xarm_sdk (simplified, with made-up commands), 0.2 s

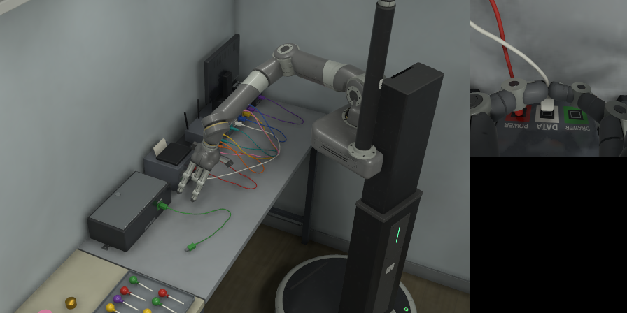R 490 377 44, 23 8 -97, -36 93 -1, 0, tips 0 -13 158, 30 107 170, 0 9 161, -30 107 170. Base. Camera -971 1521 1523, 60 -54 -60, -66 -75 1
arm.set_servo_cartesian([490.2, 376.9, 44.1, -179.3, 14.1, -158.5])
arm.set_gripper_position(0)
arm.move_thumb(0.0, -13.0, 157.8)
arm.move_index(30.3, 107.5, 169.9)
arm.move_middle(0.0, 8.9, 160.7)
arm.move_ring(-30.3, 107.3, 170.0)
base.move(0.0, 0.0, 0.0)

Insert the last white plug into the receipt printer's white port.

arm.set_servo_cartesian([491.7, 378.0, 43.9, -179.3, 14.1, -158.5])
arm.set_gripper_position(1)
arm.move_thumb(0.0, -10.1, 155.9)
arm.move_index(30.3, 106.7, 169.7)
arm.move_middle(0.0, 4.4, 158.1)
arm.move_ring(-30.3, 106.6, 169.9)
